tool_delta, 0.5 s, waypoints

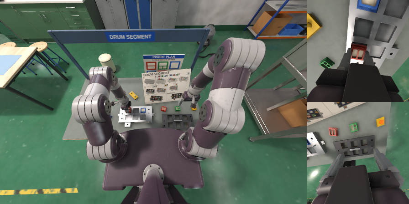R 242 653 349, 0 100 0, 100 0 2, 94. L -226 821 384, 0 100 0, 2 0 -100, 39. Base. Camera 884, 0 88 48, 100 0 0

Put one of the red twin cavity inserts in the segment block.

R500500500500500500500 L502502504500500500490 B500500500
